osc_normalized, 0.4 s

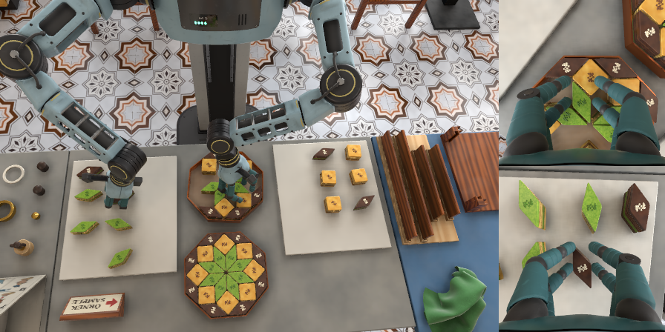R 452 -316 807, 2 -39 -92, -100 -5 0, 17, tips 19 -16 131, 19 17 131, -19 22 132, -19 -21 132. L 454 42 806, 30 25 -92, 64 -77 0, 32, tips 19 25 131, 19 -23 131, -19 -24 131, -19 25 131. Base. Camera 823 -18 1808, -40 8 -91, 7 100 6

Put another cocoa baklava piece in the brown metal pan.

[-0.011, 0.025, 0.181, 0.001, 0.001, 0.021, 1.00, 0.000, 0.045, -0.016, 0.000, -0.059, -0.025, 0.000, -0.070, -0.024, 0.000, 0.066, -0.024, -0.013, 0.038, 0.140, 0.001, 0.001, 0.027, 0.36, 0.000, 0.000, 0.000, 0.000, 0.000, 0.000, 0.000, -0.008, 0.005, 0.000, 0.002, 0.000, 0.000, 0.000, 0.000]
